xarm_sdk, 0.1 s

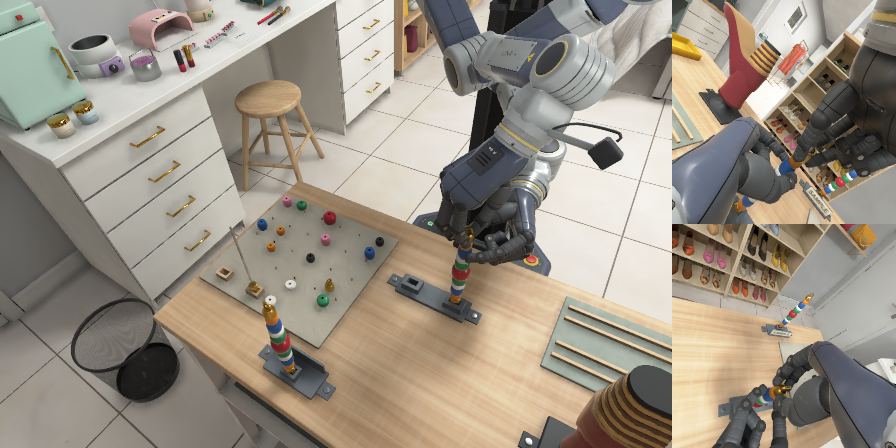R 561 128 191, 0 0 -100, 80 -60 0, 7, tips 11 37 123, 24 57 125, 6 59 125, -10 43 56, -22 42 51. L 558 129 155, 78 -60 -18, -61 -79 0, 5, tips 15 -33 124, 15 -62 125, 7 -45 63, -10 -43 56, -22 -41 51. Base. Camera 992 237 652, -55 -45 -71, -55 83 -9
right.set_servo_cartesian([561.1, 127.8, 191.3, 180.0, 0.1, 53.3])
right.set_gripper_position(59)
right.move_thumb(10.8, 36.7, 123.0)
right.move_index(24.4, 57.3, 124.8)
right.move_middle(5.8, 59.4, 124.7)
right.move_ring(-10.4, 42.8, 55.6)
right.move_little(-21.9, 41.7, 51.1)
left.set_servo_cartesian([558.0, 129.0, 155.2, 178.8, -79.9, -36.3])
left.set_gripper_position(48)
left.move_thumb(15.3, -33.0, 124.0)
left.move_index(15.4, -62.0, 124.8)
left.move_middle(6.6, -44.9, 62.9)
left.move_ring(-10.2, -42.9, 56.1)
left.move_little(-21.8, -41.3, 50.8)
base.move(0.0, 0.0, 0.0)

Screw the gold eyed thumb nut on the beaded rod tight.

right.set_servo_cartesian([561.1, 127.4, 191.7, 180.0, 0.1, 53.3])
right.set_gripper_position(0)
right.move_thumb(11.7, 38.1, 122.5)
right.move_index(23.9, 56.9, 124.4)
right.move_middle(5.8, 58.4, 124.2)
right.move_ring(-10.4, 41.4, 55.8)
right.move_little(-21.4, 41.7, 51.0)
left.set_servo_cartesian([558.0, 129.4, 155.1, 179.0, -79.8, -36.4])
left.set_gripper_position(0)
left.move_thumb(15.3, -46.4, 119.9)
left.move_index(17.3, -48.4, 120.1)
left.move_middle(6.6, -45.0, 63.0)
left.move_ring(-10.6, -42.4, 55.9)
left.move_little(-21.0, -40.5, 51.3)
